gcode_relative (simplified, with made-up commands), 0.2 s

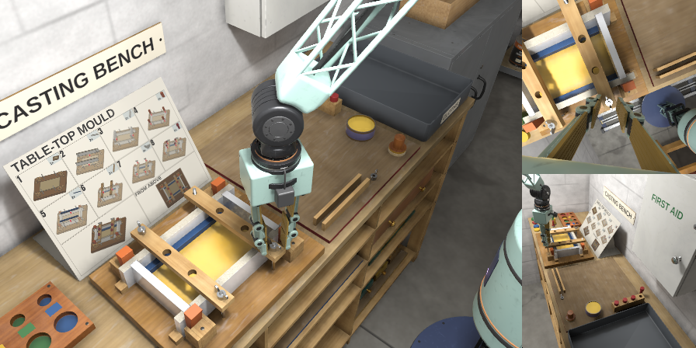R 509 444 137, 0 0 -100, -53 -85 0, 38. Camera 85 977 996, 47 -54 -70, -76 -65 0

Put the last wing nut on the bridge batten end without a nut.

G91 G1 X0.1 Y-1.6 Z11.0 A0.0 B0.0 C0.0 S38.4
